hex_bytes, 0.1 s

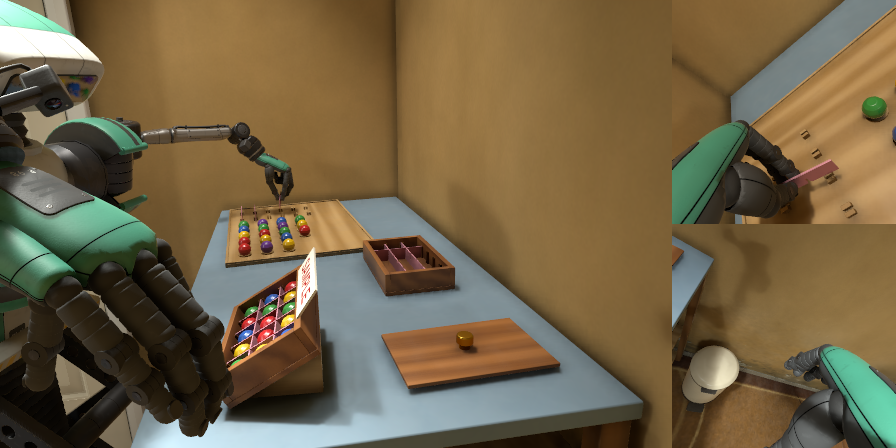R -136 161 247, 0 100 0, 98 0 -20, 96, tips 15 -12 123, 21 106 124, 4 106 125, -13 107 122, -28 104 102. L -185 309 1416, 1 100 0, -99 1 -16, 0, tips 15 -40 124, 24 -51 126, 7 -53 125, -10 -40 61, -21 -40 55. Base. Camera 377, -1 28 96, 100 5 0

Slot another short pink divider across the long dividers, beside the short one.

8008008008008008000008008008008008008008008008008008008008008008008E87887B080D8068C7FFF8008008008008008008008008008008008007F98037EE800800800
